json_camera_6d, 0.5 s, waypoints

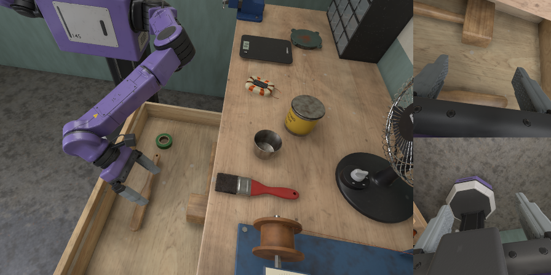R -680 -172 638, -5 59 81, -99 -15 5, 94. L -160 131 655, 66 62 44, -17 68 -71, 94. Camera 1476, 5 -59 -81
{"right": {"position": [-0.680, -0.172, 0.638], "rotation": [-0.155, 0.794, -0.588, -0.987, -0.154, 0.053], "gripper": 0.094}, "left": {"position": [-0.160, 0.131, 0.655], "rotation": [0.735, -0.392, -0.552, -0.169, 0.684, -0.710], "gripper": 0.094}}

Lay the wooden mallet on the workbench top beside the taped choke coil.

{"right": {"position": [-0.680, -0.172, 0.638], "rotation": [-0.155, 0.794, -0.588, -0.987, -0.154, 0.052], "gripper": 0.094}, "left": {"position": [-0.038, 0.221, 0.736], "rotation": [0.739, -0.340, -0.581, -0.154, 0.755, -0.638], "gripper": 0.094}}
